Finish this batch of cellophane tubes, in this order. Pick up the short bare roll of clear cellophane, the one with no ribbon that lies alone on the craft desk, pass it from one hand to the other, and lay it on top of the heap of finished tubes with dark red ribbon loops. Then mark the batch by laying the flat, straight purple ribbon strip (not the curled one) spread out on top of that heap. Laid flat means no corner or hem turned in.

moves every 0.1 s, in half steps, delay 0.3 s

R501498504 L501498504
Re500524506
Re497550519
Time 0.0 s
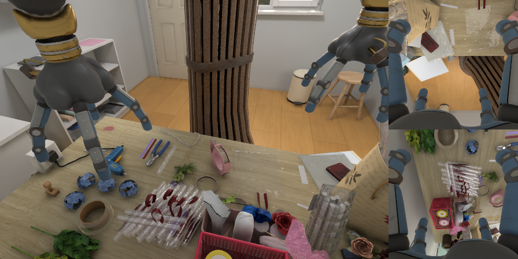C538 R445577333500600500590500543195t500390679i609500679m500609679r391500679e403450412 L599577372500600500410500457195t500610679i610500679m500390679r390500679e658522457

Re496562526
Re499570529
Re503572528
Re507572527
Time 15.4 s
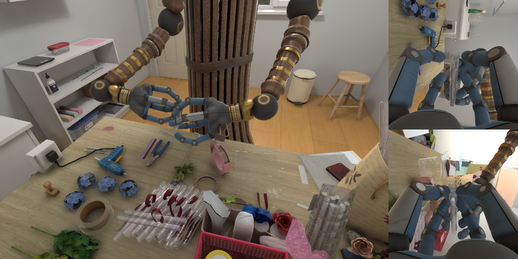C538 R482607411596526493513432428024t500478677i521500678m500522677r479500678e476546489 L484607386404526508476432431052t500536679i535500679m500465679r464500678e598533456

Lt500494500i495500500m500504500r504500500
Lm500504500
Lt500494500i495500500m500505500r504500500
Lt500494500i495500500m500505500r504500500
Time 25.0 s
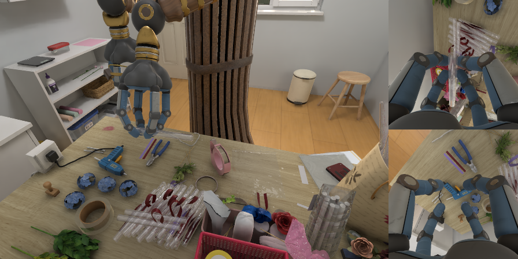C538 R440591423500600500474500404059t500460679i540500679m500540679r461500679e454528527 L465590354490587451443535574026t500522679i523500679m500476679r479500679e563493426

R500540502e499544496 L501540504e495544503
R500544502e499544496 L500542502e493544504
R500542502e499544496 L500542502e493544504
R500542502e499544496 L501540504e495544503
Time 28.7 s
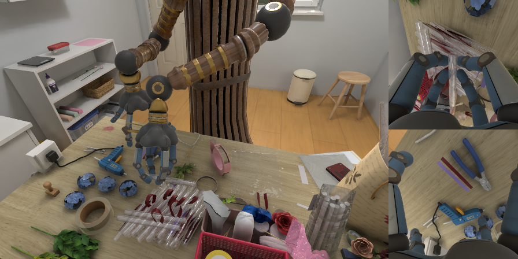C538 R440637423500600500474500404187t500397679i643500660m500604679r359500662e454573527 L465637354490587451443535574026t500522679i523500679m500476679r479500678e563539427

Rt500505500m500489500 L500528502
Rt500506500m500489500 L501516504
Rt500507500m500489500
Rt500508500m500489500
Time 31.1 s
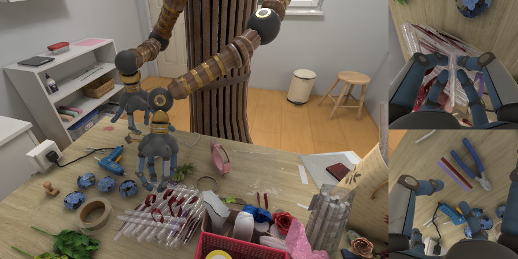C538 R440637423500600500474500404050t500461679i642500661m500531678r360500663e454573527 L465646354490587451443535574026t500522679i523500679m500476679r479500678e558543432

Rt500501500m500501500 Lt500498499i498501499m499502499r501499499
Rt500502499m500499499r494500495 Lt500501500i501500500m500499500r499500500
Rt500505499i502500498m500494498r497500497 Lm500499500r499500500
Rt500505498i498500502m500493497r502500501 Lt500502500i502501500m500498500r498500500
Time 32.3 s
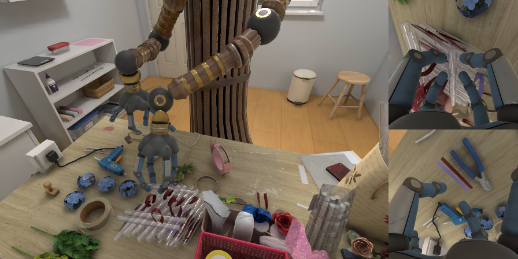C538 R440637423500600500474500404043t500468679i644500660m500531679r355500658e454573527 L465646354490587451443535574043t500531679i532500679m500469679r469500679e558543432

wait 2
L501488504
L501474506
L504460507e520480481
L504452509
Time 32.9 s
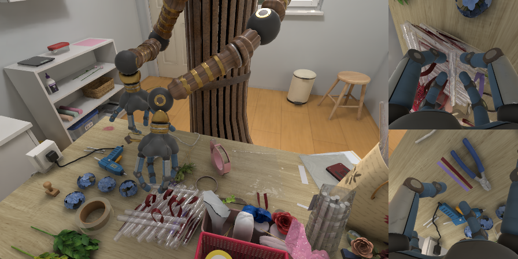C538 R440637423500600500474500404043t500468679i643500661m500531679r355500657e454573527 L465646354490587451443535574044t500532679i532500679m500469679r469500679e558543432

L502448508
L502450510
L502458508500500500500
L500468508
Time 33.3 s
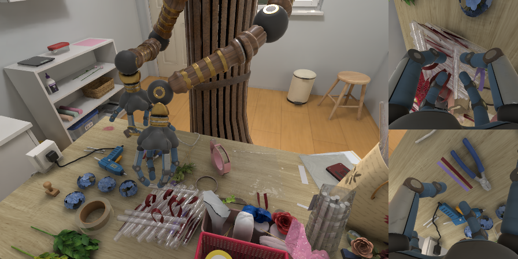C538 R440637423500600500474500404043t500468679i643500660m500531679r355500657e454573527 L466639355490586451443536574044t500532679i532500679m500469679r469500679e563540428

L501482506
L501492504
hold
hold
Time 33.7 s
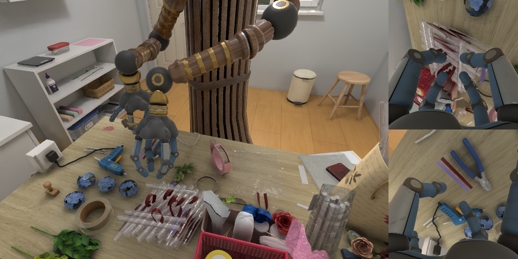C538 R440637423500600500474500404043t500468679i643500660m500531679r355500657e454573527 L466630356490587451443535574044t500532679i532500679m500468679r469500679e567537424

L500496502
R500492502e499496496 L500492502e494486500
R500482502e499486496 L501482504e494478500
R500474502e500474498 L503472503e494472501
R501466504e500466498 L502464501e495466503
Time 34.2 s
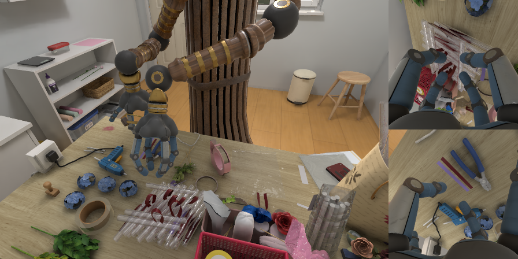C538 R440637423500600500474500404043t500468679i643500660m500531679r355500657e454573527 L466629356490587451443535574044t500532679i532500679m500468679r469500679e567537424

R501458504e500462498 L502456501e495462503
R500450502e497460497 L500450502e496458501
R500448502e497462495 L501450504e496456501
R500456502e499462496 L501454504e494458501
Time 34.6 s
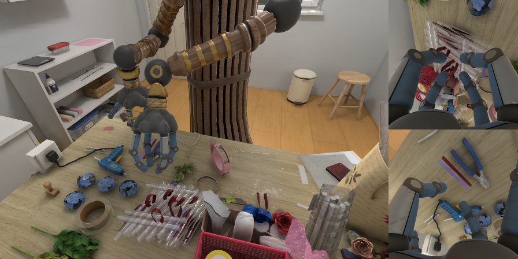C538 R440631423500600500474500404043t500468679i643500660m500531679r355500657e454568527 L466624356490587451443535574044t500532679i532500679m500468679r469500679e567531423

R502458501e499462496 L500456502e494458501
R503460503e499462496 L500458502e493460504
R501458504e500462498 L500458502e495462503
R501460504e499462496 L501460504e495462503
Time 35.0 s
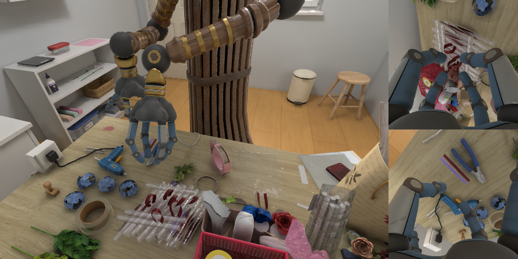C538 R440621423500600500474500404043t500468679i643500660m500531679r355500657e454559527 L466614357490587451443535574044t500532679i532500679m500468679r469500679e568522423

R500462502e499462496 L503462503e495462503
R500460502e497460497 L503458503e495460503
R500458502e497460497 L500458502e493460504
R501460504e499462496 L500458502e493460504
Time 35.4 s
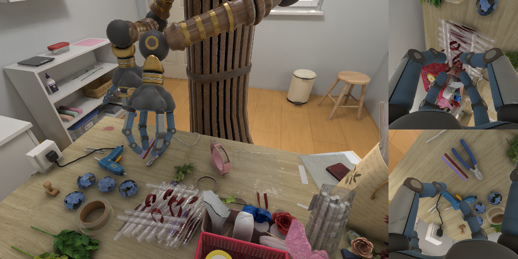C538 R440612423500600500474500404043t500468679i643500660m500531679r355500657e454551527 L466605357490587451443535574044t500532679i532500679m500468679r469500679e568513423

R501462504e500462498 L501460504e493462504
R500458502e499462496 L501458504e494460501
R502458501e499462496 L501458504e493460504
R502458501e499460496 L502456501e493458504
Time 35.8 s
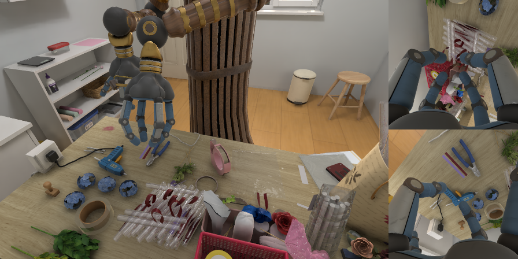C538 R440604423500600500474500404043t500468679i643500660m500531679r355500657e454542527 L466596356490587451443535574044t500532679i532500679m500468679r469500679e568504423

R501458504e499458496 L502456501e493458504
R501456504e499458496 L501456504e493458504
R501456504e497460497 L501456504e492458502
R500460502e497462497 L501460504e492460502
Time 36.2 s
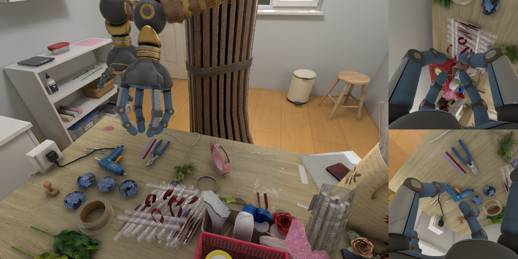C538 R440595423500600500474500404043t500468679i643500660m500531679r355500657e454533527 L466587356490587451443535574044t500532679i532500679m500468679r469500679e568496423

R500460502e499464496 L501460504e493462504
R501460504e499462496 L501458504e493460504
R501460504e500462498 L500458502e493460504
R501460504e499462496 L502458501e493460504
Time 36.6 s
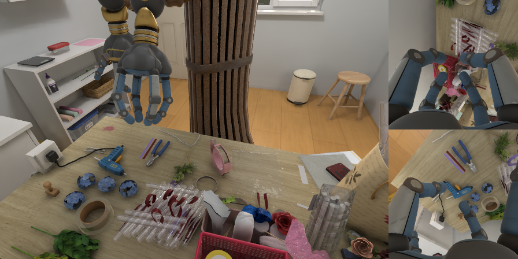C538 R440586423500600500474500404043t500468679i643500660m500531679r355500657e454524527 L466578356490587451443535574044t500532679i532500679m500468679r469500679e568486423

R500460502e499462496 L501460504e493460504
R500466502e499462496 L501466504e491462506
R503476503e500466498 L501474504e489470507
R501484504e500478498 L503484503e491480506
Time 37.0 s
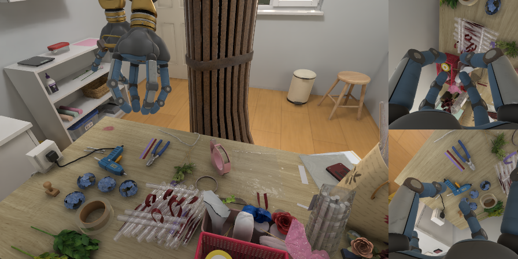C538 R440577423500600500474500404043t500468679i643500660m500531679r355500657e454515527 L466570356490587451443535574044t500532679i532500679m500468679r469500679e568478423

hold
L501496504
hold
hold
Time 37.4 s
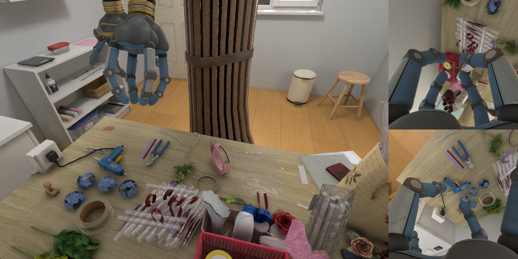C538 R440572423500600500474500404043t500468679i643500660m500531679r355500657e454508527 L466564356490587451443535574044t500532679i532500679m500468679r469500679e567471423

hold
R503514503 L517498510
R503536503 L534498518
R502560501 L556500527
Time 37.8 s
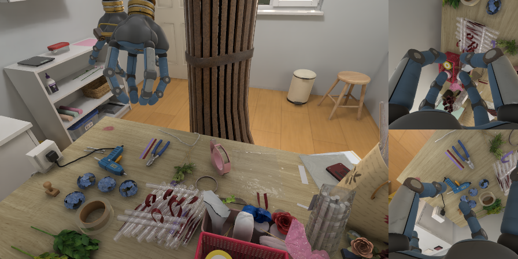C538 R440572423500600500474500404043t500468679i643500660m500531679r355500657e454508527 L466564356490587451443535574044t500532679i532500679m500468679r469500679e567471423

R502578501 L572502533e579512480
R502592501 L584504538e588510480
R502598501 L588504539e591512485
R500600500 L591506543e593514491
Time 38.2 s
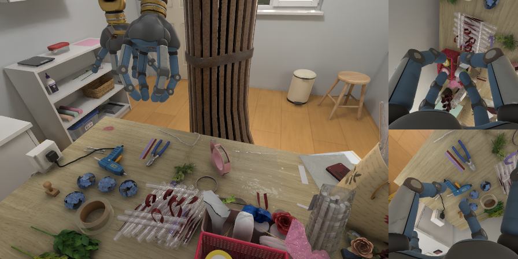C538 R440582423500600500474500404043t500468679i643500660m500531679r355500657e456509527 L474565360490586451443536574044t500532679i532500679m500468679r469500679e576473421

R499600502 L591506543e592512497
R500600502 L591504543e589510500
R500598502 L591504543e588508505
R500598502 L591506543e587508509
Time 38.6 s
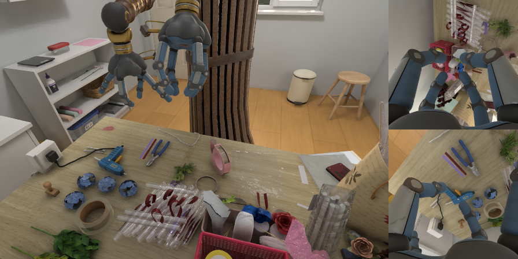C538 R440604423500600500474500404043t500468679i643500660m500531679r355500657e458512524 L494566369489586450443535574044t500532679i532500679m500468679r469500679e598476417

R502598500 L591506543e585506511
R502600501 L593506542e584504514
R500598502 L593504540e585502518
R500594500 L591506541e584500522
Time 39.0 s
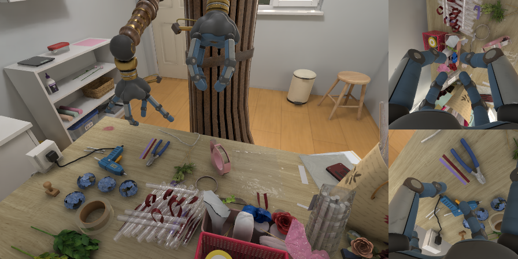C538 R440627422500600500474500404043t500468679i643500660m500531679r355500657e460517518 L513567377489586451443535574044t500532679i532500679m500468679r469500679e619478418

R500586502 L591506541e580496523
R500568502 L582504539e574494523
R500552502 L570504534e563492521
R500538502 L554504526
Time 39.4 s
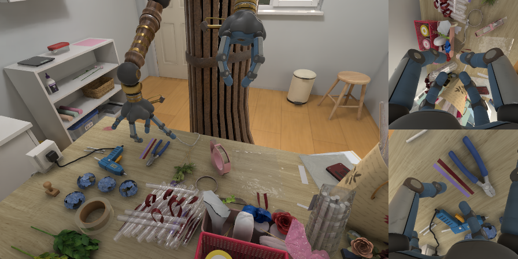C538 R440649422500600500474500404043t500468679i643500660m500531679r355500657e463523509 L533568386489586451443535574044t500532679i532500679m500468679r469500679e638479422

R500528502 L535502516
R500514502 L517500510
hold
hold
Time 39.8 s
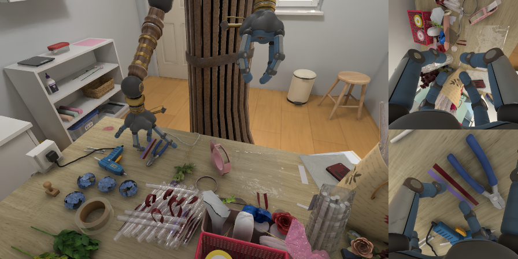C538 R441660422500600500474500404043t500468679i643500660m500531679r355500657e465527502 L547569392489586451443535574044t500532679i532500679m500468679r468500679e653478427

R500498502
R501498506
R499498521
R495498538
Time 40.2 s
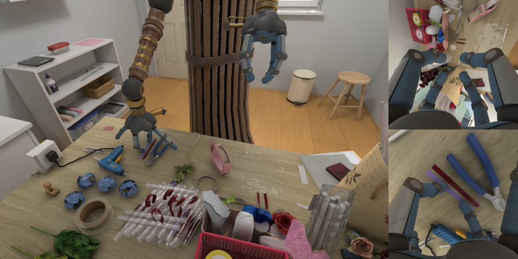C538 R440661422500600500474500404043t500468679i643500660m500531679r355500657e466527501 L548569392490587451443535574044t500532679i532500679m500468679r469500679e655478428

R493500553
R492500560
R490498565
R492500564
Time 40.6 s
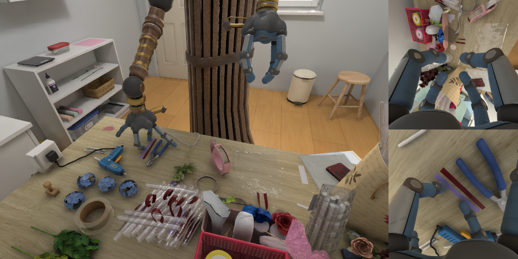C538 R440661427500600500474500404043t500468679i643500660m500531679r355500657e465526504 L548569392490587451443535574044t500532679i532500679m500468679r469500679e655478428

R492500564
R492500564
R491500562
R491500562
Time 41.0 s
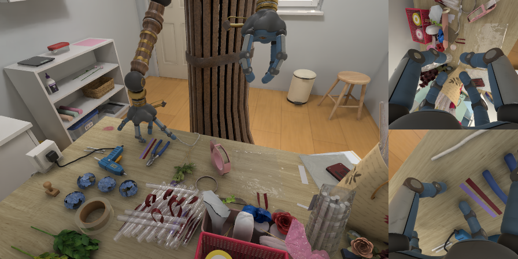C538 R438662441499600500474500404043t500469679i643500660m500531679r355500657e465522513 L548569392490587451443535574044t500532679i532500679m500468679r469500679e654478428

R493500553
R496500540t500498500
R498500523
hold
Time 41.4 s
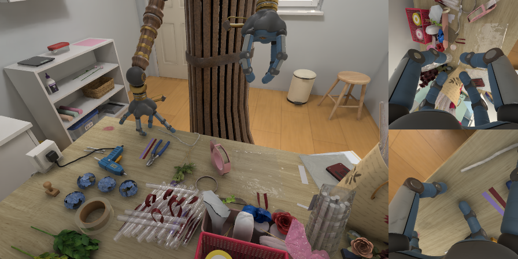C538 R436662454499600500474500404042t500469679i643500660m500531679r355500657e464517521 L548569392490587451443535574044t500532679i532500679m500468679r469500679e654478428

Rt500499501
Rt500499501
R502498500m500501500
R501486489
R504474474
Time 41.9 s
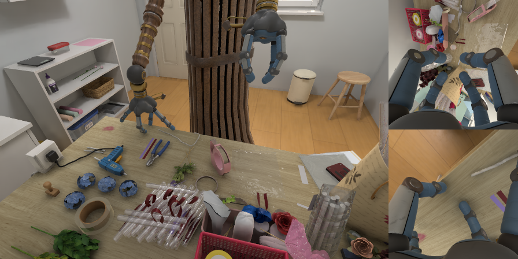C538 R435662458500600500474500404043t500468679i643500660m500531679r355500657e464515524 L548569392490587451443535574044t500532679i532500679m500468679r469500679e654478428

R509470452
R513474429t500501500
R514484410
R514494401
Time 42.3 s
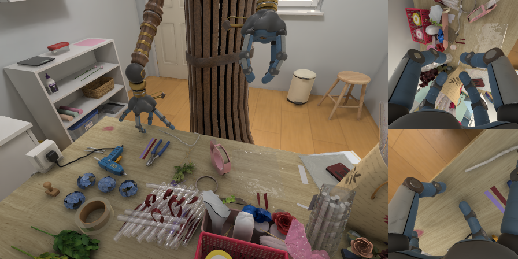C538 R436658454500600500474500404045t500467679i643500660m500532679r354500657e464515524 L548569392490587451443535574044t500532679i532500679m500468679r469500679e654478428

R517500403
R515502414
R509512440
R505524470
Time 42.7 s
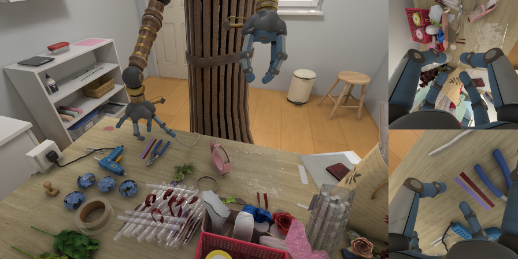C538 R439656433500600500474500404044t500468679i643500660m500532679r354500657e464521515 L548569392490587451443535574044t500532679i532500679m500468679r469500679e654478428

R501526489
R501522498
R501514504
hold
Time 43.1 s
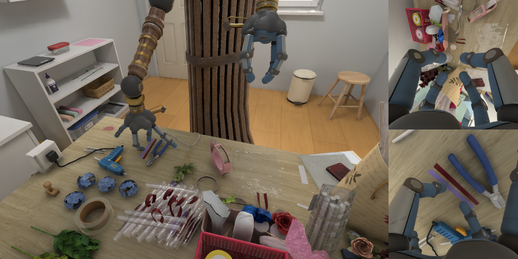C538 R440660422500600500474500404044t500469679i643500660m500532679r354500657e466527503 L548569392490587451443535574044t500532679i532500679m500468679r469500679e654478428

Rt500499500
hold
hold
R500500508m500500501
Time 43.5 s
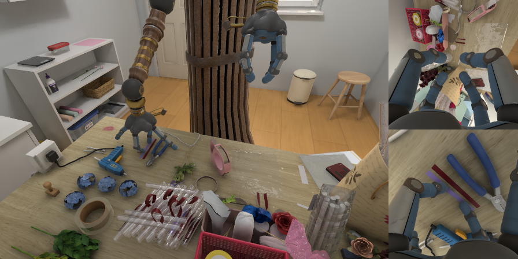C538 R440662422500600500474500404043t500469679i643500660m500532679r354500657e467528501 L548569392490587451443535574044t500532679i532500679m500468679r469500679e654478428

R498500525t500498501
R496502540
R493502553
R492502558
R492502558
